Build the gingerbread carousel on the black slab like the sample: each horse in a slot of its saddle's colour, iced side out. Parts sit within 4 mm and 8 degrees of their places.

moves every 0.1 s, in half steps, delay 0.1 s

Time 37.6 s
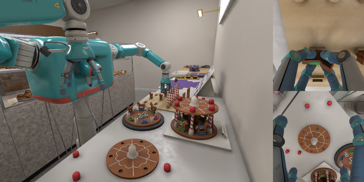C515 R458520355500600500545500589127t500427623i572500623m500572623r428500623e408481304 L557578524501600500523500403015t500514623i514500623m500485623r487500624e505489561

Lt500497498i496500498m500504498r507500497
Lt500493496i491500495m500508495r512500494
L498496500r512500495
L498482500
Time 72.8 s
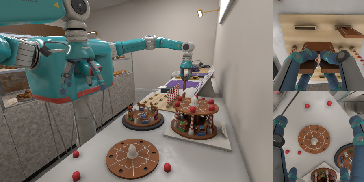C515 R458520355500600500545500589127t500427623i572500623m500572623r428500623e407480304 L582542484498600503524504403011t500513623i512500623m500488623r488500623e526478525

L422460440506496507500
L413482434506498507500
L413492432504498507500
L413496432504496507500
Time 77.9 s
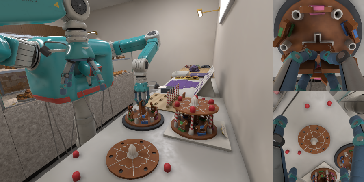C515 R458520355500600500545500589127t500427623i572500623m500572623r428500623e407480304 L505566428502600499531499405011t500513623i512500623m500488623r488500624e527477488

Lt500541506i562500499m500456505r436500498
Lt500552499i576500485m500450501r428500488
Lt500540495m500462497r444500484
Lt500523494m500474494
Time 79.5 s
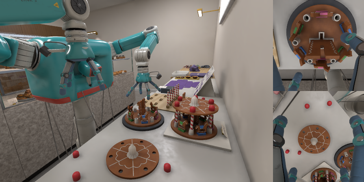C515 R458520355500600500545500589127t500427623i572500623m500572623r428500623e407480304 L510552431502600499532499405096t500556623i596500608m500446623r404500609e526469493

L590488549500474500500t500494500m500511500
L592492549500470500500t500492500m500512500
L590494551500470502500t500492500m500512500
L590496551500470502500t500492500m500512500
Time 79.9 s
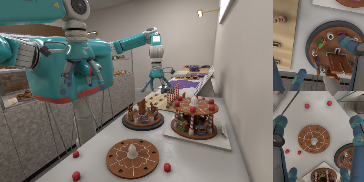C515 R458520355500600500545500589127t500427623i572500623m500572623r428500623e407480304 L530550441502600499550499413075t500548623i596500608m500459623r404500609e527469508

L592494551500468500500t500493500m500512500e497504535
L592492549500468500500t500489500m500513500e497502527
L590492549500468500500t500488500m500513500
L592494551500468500500t500488500m500506500
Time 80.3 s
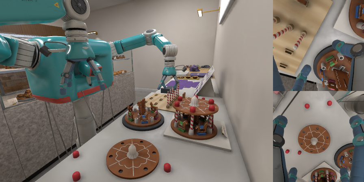C515 R458520355500600500545500589127t500427623i572500623m500572623r428500623e407480304 L550549452500600500568499427051t500537623i596500608m500473624r404500609e526470516

L592494549500470500500t500488500m500506500
L589496547500472500500t500488500
L583498544502476500500t500498499i500500501m500506498
L563504536502486500500t500496498i497500502m500511496r504500503
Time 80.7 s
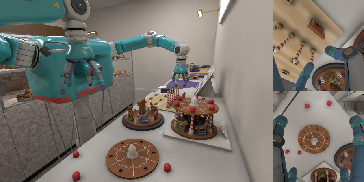C515 R458520355500600500545500589127t500427623i572500623m500572623r428500623e407480304 L569548463500600500583500444029t500523623i596500608m500480624r404500609e527473518

L542510524t500499500i500500501m500502500r499500500
L519508512t500494499i499500501m500504498r501500501
L505500503t500494499i497500503m500504498r503500503
Lt500499501i501500499m500496501r499500499
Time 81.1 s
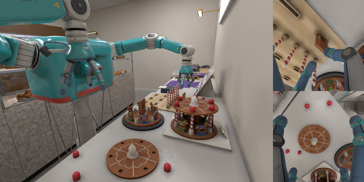C515 R458520355500600500545500589127t500427623i572500623m500572623r428500623e407480304 L577550467500600500585500447020t500520622i595500609m500486622r405500609e528477516

Lt500500501
hold
hold
hold
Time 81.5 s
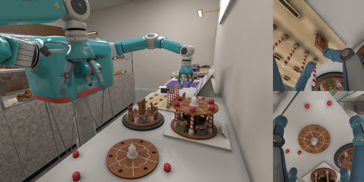C515 R458520355500600500545500589127t500427623i572500623m500572623r428500623e407480304 L577550467500600500585500447023t500519623i596500609m500482623r404500609e528477516

hold
L500514500500498498500
L500532500
L498548500500500498500
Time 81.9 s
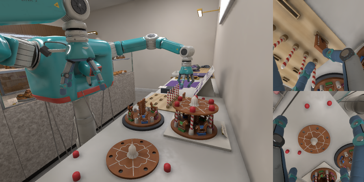C515 R458520355500600500545500589127t500427623i572500623m500572623r428500623e407480304 L578552467501600500585500448024t500519623i596500608m500482623r404500608e528477516

L500552500
L500548500
L500536500
L498526500
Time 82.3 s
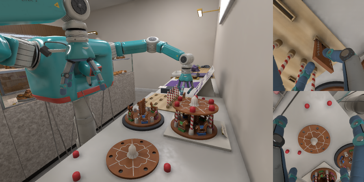C515 R458520355500600500545500589127t500427623i572500623m500572623r428500623e407480304 L578563466501600500585499447024t500519623i596500608m500482623r404500608e529483515

L498520502
L498510502
L498502500
hold
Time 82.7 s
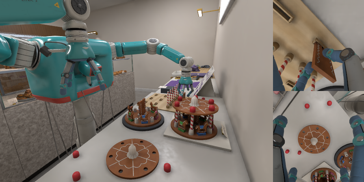C515 R458520355500600500545500589127t500427623i572500623m500572623r428500623e407480304 L578567467501600500585499447024t500519623i596500608m500482623r404500608e529486514

hold
Lt500496500m500504500
Lt500495500
Lm500505500
Lt500495500m500505500
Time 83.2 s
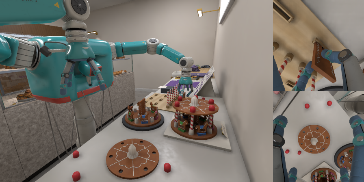C515 R458520355500600500545500589127t500427623i572500623m500572623r428500623e407480304 L578567467501600500585499447017t500515623i596500608m500484623r404500608e529486514

Lt500495500m500505500
Lm500505500
Lt500495500m500505500
Lt500495500m500505500
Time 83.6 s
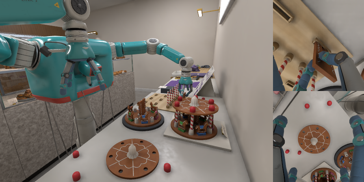C515 R458520355500600500545500589127t500427623i572500623m500572623r428500623e407480304 L578567467501600500585499447007t500510623i596500608m500489623r404500608e529486514

Lt500498500m500502500
Lt500497498i499500501m500507496r501500501
Lt500494495i496500503m500512492r504500503
Lt500493495i495500504m500513492r505500504
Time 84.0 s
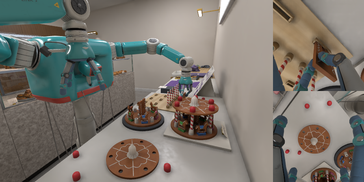C515 R458520355500600500545500589127t500427623i572500623m500572623r428500623e407480304 L578567467501600500585499447004t500509623i595500609m500491623r405500609e529486514

L498494500t500491495i495500504r505500504
L498478500i495500504m500511495r505500504
L500460500i495500504r505500504
L500440500500502498500i494500504m500511494r506500504
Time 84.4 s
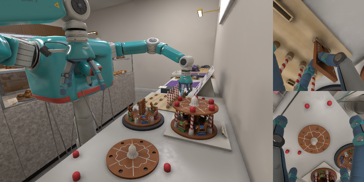C515 R458520355500600500545500589127t500427623i572500623m500572623r428500623e407480304 L578563466501600500585499447003t500508623i590500614m500491623r410500614e529484515

L498424500500506500500t500492496i494500504m500512493r506500504e493456507
L498404500500516500500i494500504r506500504
L498390500500528500500i494500503r506500503
L493384497500540500500i494500503r506500503
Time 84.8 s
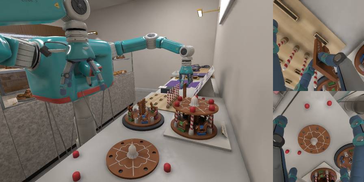C515 R458520355500600500545500590127t500427623i572500623m500572623r428500623e407480304 L578548466502600500580498440003t500508623i584500617m500492623r416500617e528477516

L482388491500546500500i494500503r506500503
L458406476500546502500
L435426462500546502500
L415452452500546500500i497500502r503500502
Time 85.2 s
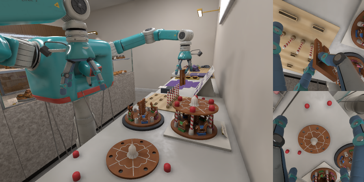C515 R458520355500600500545500589127t500427623i572500623m500572623r428500623e407480304 L572526463501600500557499418003t500508623i578500620m500492623r422500621e525467519

L406474448500546500500
L401488445500548500500e494478491
L400492443500548500500
L400494443500546502500
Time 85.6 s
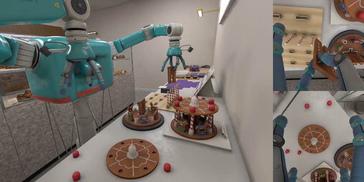C515 R458520355500600500545500589127t500427623i572500623m500572623r428500623e407480304 L552521451502600499524499403003t500508623i576500622m500492623r424500622e523461519

L403494444500546502500
L403492444500546500500
L401492445500546500500
L401498445500546502500e500488449
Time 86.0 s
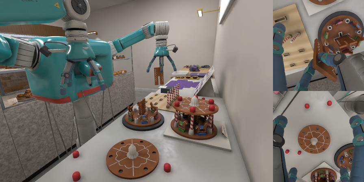C515 R458520355500600500545500589127t500427623i572500623m500572623r428500623e407480304 L531521439502600500490500400003t500508623i575500622m500492623r425500622e523459512

L405508446500544502500e500494443
L417532454498538500500e502506442
L433556463498528500500
L459562480500516502500
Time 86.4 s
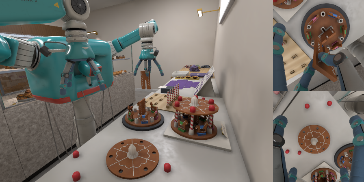C515 R458520355500600500545500589127t500427623i572500623m500572623r428500623e407480304 L512526428501600499461500408003t500508623i575500622m500492623r425500622e523458501

L484552493
L496530499
hold
hold
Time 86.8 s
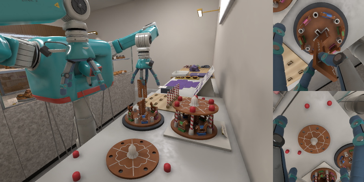C515 R458520355500600500545500590127t500427623i572500623m500572623r428500623e407480304 L509535426500600500457500410003t500508623i575500622m500492623r425500622e525463495

hold
L499504504502500502500
L497514507505502503500
L497524505
L498530502
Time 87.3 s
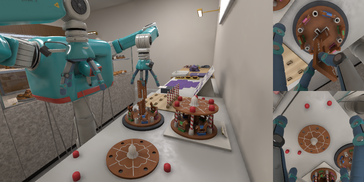C515 R458520355500600500545500589127t500427623i572500623m500572623r428500623e407480304 L509537427499600501456501410003t500508623i575500622m500492623r425500622e525464494

L498536502
L498540502
L498536500
L498530500
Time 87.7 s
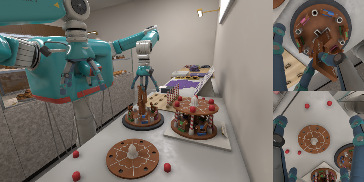C515 R458520355500600500545500589127t500427623i572500623m500572623r428500623e407480304 L509545427499600502456501410003t500508623i575500622m500492623r425500622e526468493

L498522500
L498518502
L498514500
L498510500
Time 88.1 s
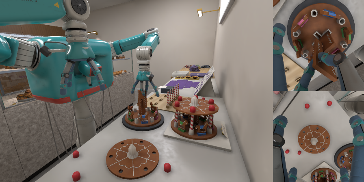C515 R458520355500600500545500589127t500427623i572500623m500572623r428500623e407480304 L509551427499600502456501410003t500508623i575500622m500492623r425500622e527472492

L498506500
hold
hold
hold
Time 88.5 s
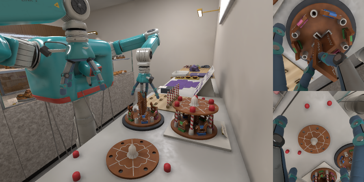C515 R458520355500600500545500589127t500427623i572500623m500572623r428500623e407480304 L509553427499600502456501410003t500508623i575500622m500492623r425500622e527473491

L500506500
L500516502
L498520502e501508494
L498520500
L500516500
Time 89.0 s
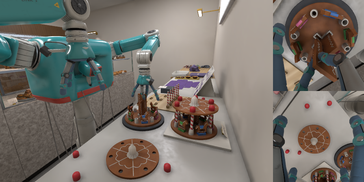C515 R458520355500600500545500589127t500427623i572500623m500572623r428500623e407480304 L509556427499600502456501410003t500508623i575500622m500492623r425500622e527475491

L500514500
L498510500
L498508500
hold
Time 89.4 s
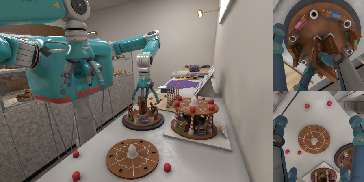C515 R458520355500600500545500589127t500427623i572500623m500572623r428500623e407480304 L509560427499600502456501410003t500508623i575500622m500492623r425500622e527476490

hold
hold
L498500500
L498502500
L498504502
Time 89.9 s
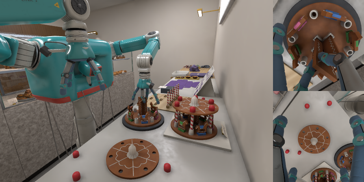C515 R458520355500600500545500589127t500427623i572500623m500572623r428500623e407480304 L509561427499600502456501410003t500508623i575500622m500492623r425500622e528477490

L498502502
L498502500
L498502500
L498502500
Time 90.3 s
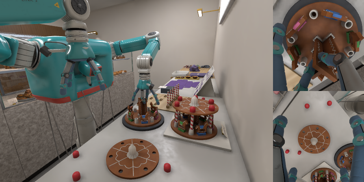C515 R458520355500600500545500589127t500427623i572500623m500572623r428500623e407480304 L509562427499600502456501410003t500508623i575500622m500492623r425500622e528478490

hold
hold
hold
L498502502
L498506502
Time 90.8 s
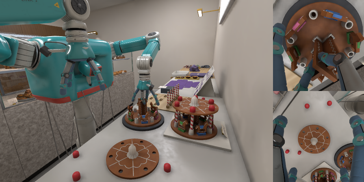C515 R458520355500600500545500589127t500427623i572500623m500572623r428500623e407480304 L509562427499600502456501410003t500508623i575500622m500492623r425500622e528478489

L498506500
L498502500
L498500500
hold
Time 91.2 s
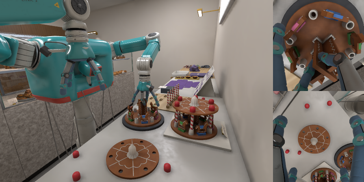C515 R458520355500600500545500589127t500427623i572500623m500572623r428500623e407480304 L509564427499600502456501410003t500508623i575500622m500492623r425500622e528479489

hold
hold
Lt500495498m500508496
Lt500513504i499500500m500490503r501500500
Lt500534507i498500501m500464507r502500501
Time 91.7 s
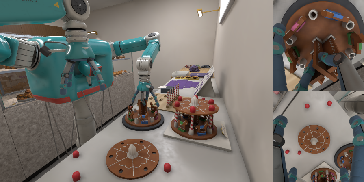C515 R458520355500600500545500589127t500427623i572500623m500572623r428500623e407480304 L509564427499600502456501410004t500509623i575500622m500491623r425500622e528479489

Lt500553503i498500501m500447503
Lt500546499m500451499
Lt500533494m500467495
Lt500517495m500478494r501500500
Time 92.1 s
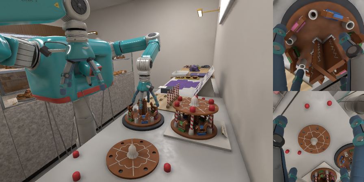C515 R458520355500600500545500589127t500427623i572500623m500572623r428500623e407480304 L509564427499600502456501410102t500560628i573500623m500444628r426500623e528479489

Lt500510496
Lt500505498
hold
hold
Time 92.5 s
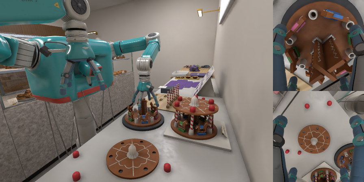C515 R458520355500600500545500589127t500427623i572500623m500572623r428500623e407480304 L509564427499600502456501410126t500573623i573500623m500428623r428500623e528479489

L500480500t500492500i493500500m500506500r507500500
L500460502500498500500t500487500i488500500m500512500r512500500
L508444511500496500500t500488500i489500500r512500500
L521438522500492500500t500491499i490500499m500510499r511500499
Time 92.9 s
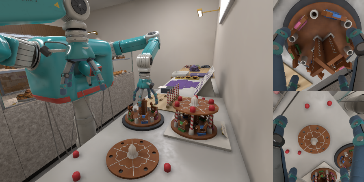C515 R458520355500600500545500589127t500427623i572500623m500572623r428500623e407480304 L509559427499600502457501410114t500564623i564500624m500436624r436500624e528477490

L545444542500480500500t500494500i489500500m500510500r511500500
L566456562500466498500t500495500i489500500m500511500r512500500
L578470572500458498500t500495500i488500500m500512500r512500500e495478585
L581478575500456498500t500494500i489500500m500511500r512500500e490482582
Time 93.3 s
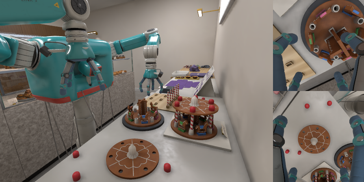C515 R458520355500600500545500589127t500427623i572500623m500572623r428500623e407480304 L520548437499600501474501404095t500556623i552500623m500448623r449500623e527471502

L581482575500454498500t500493500i489500500m500511500r512500500
L581484575500456498500t500492500i488500500m500512500r512500500
L581488575500458498500t500491500i488500500m500512500r512500500
L576494570500462498500t500491500i488500500m500512500r512500500
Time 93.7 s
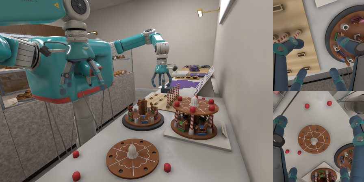C515 R458520355500600500545500589127t500427623i572500623m500572623r428500623e407480304 L538545453500600500506500400073t500547623i539500623m500460623r462500623e525468519

L558506553500474500500t500489500i487500500m500512500r512500500
L535516534500488500500t500488500i487500500m500513500r512500500
L515512515t500488500i489500500m500512500r506500500
Lt500488500i494500500m500506500r506500500
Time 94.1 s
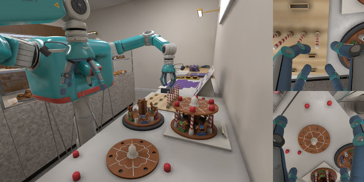C515 R458520355500600500545500589127t500427623i572500623m500572623r428500623e407480304 L549547463500600500523500403047t500534623i526500624m500474624r476500623e523470527

L498498500t500488500i496500500m500505500
Lt500498499i494500498m500505498r506500498
Lt500496498i489500496m500511496r511500496
Lt500499499i498500499m500501499r501500499
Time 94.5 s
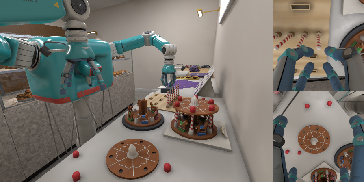C515 R458520355500600500545500589127t500427623i572500623m500572623r428500623e407480304 L549547464500600500522500403030t500524623i519500623m500481623r481500623e523471528

L498508498t500494499i496500499m500504499r504500499
L496526499t500492498i494500497m500506497r506500497
L496544499500498498500i492500497m500508497r508500497e506512491
L496558501t500503502i505500502m500496502r496500502
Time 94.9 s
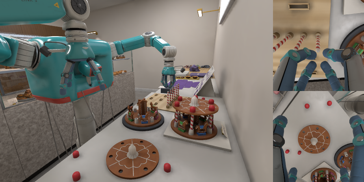C515 R458520355500600500545500589127t500427623i572500623m500572623r428500623e407480304 L549552463500600500523500403017t500518621i512500620m500487620r487500620e524472527

L498560498t500503503i509500504m500491504r492500504
L498550500
L500536500i505500501m500495501
L498528502i502500500m500498500
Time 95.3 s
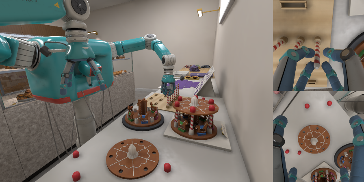C515 R458520355500600500545500589127t500427623i572500623m500572623r428500623e407480304 L549564463501600500523500403025t500520623i518500623m500481623r482500623e526477524

L498520500
L498508500r499500500
hold
hold
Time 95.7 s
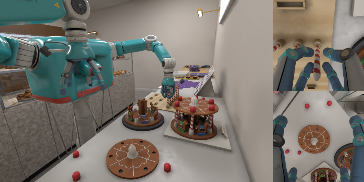C515 R458520355500600500545500589127t500427623i572500623m500572623r428500623e407480304 L549567463501600500523500403026t500520624i520500623m500480623r481500623e526479523

Lt500495500i496500500m500504500r505500500
Lt500494500i495500500m500505500
Lt500494500r506500500
Lt500494500i495500500m500505500r506500500
Lt500494500i495500500m500505500r506500500
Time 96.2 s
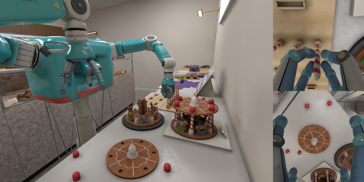C515 R458520355500600500545500589127t500427623i572500623m500572623r428500623e407480304 L549567463501600500523500403016t500514624i515500623m500484623r485500624e526479524

Lt500494500i495500500m500505500r506500500
Lt500494500i495500500m500505500r506500500
Li495500500r506500500
Lt500496498i496500498m500504498r505500498
